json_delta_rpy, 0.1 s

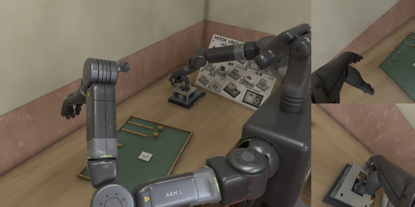R 621 -355 66, -1 0 -100, 100 6 -1, 21, tips 17 21 108, 17 70 108, 6 45 63, -10 43 56, -22 42 51. L 480 333 325, 0 0 -100, -100 0 0, 96, tips 15 12 123, 21 -106 124, 4 -106 125, -13 -107 122, -28 -104 102. Base. Camera -126 750 845, 53 -65 -55, -78 -63 -1

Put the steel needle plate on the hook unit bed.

{"right": {"position": {"x": 0.0, "y": -0.1, "z": -1.0}, "grip": 0.06}}
